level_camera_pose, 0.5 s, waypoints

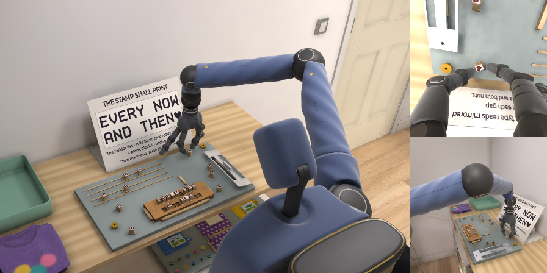R 6 1251 1607, 0 100 -1, -79 0 -61, 73, tips 0 -20 177, 15 25 178, -15 126 155. Base. Camera 1310, 4 60 80, 100 -6 0
R502813652500600499421500439073t500500500i500500500m500500500 B500500500

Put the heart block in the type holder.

R501815651500600499421500439073
